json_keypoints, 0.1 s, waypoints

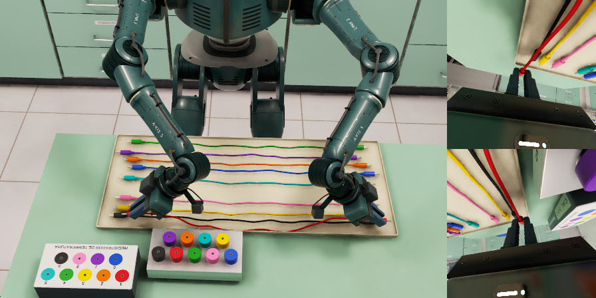R 593 -193 56, 4 -67 -74, 100 1 4, 12. L 584 377 54, 0 68 -73, -100 -2 -2, 12. Base. Camera 1357 53 1114, -68 -3 -74, -5 100 0
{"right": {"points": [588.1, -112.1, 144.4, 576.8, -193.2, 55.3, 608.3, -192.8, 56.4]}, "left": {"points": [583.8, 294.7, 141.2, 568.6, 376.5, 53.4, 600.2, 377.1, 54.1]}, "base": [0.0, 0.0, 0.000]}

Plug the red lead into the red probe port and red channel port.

{"right": {"points": [591.4, -138.2, 222.3, 592.6, -191.9, 114.5, 612.4, -193.1, 117.2]}, "left": {"points": [590.2, 281.7, 219.9, 586.5, 336.4, 112.7, 606.3, 338.3, 114.8]}, "base": [-0.5, 0.0, 0.000]}
